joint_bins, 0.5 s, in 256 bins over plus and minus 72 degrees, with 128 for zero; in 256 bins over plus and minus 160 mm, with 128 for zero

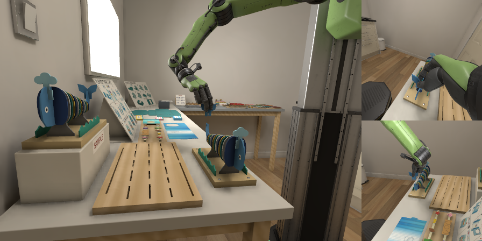R joints -62 79 62 64 68, 184 -521 171, -6 40 -91, 89 44 13, 0, tips 16 41 124, 22 55 125, 4 54 124, -10 40 66. Torso joints 868. Base. Camera 904 -457 250, -96 -22 -18, -23 97 3

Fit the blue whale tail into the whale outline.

128 128 128 128 128 0 128 128 128 128 128 128 128 128 128 128 128 128 95 128 128 128
